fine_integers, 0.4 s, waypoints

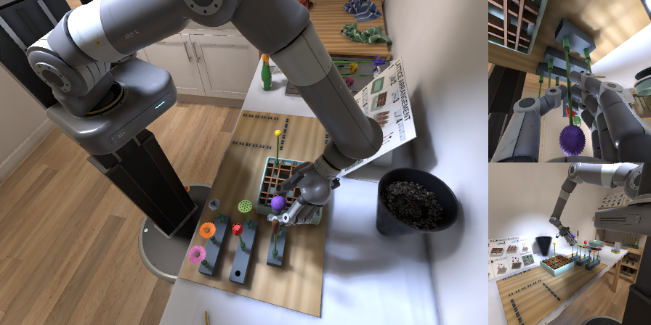R 545 98 208, -31 -55 -78, 81 -58 9, 3, tips 0 -15 176, 30 7 178, 0 11 179, -30 8 178. Base. Camera 682 -148 835, -42 42 -80, 79 60 -10
54468,9760,20772,23756,11799,-7753,335,0,-1529,17646,3034,684,17824,0,1136,17891,-3034,833,17833,0,0,0

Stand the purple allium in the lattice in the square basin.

54449,9685,21831,23756,11800,-7754,0,0,-896,17414,3034,495,17668,0,612,17665,-3034,845,17760,9,0,1
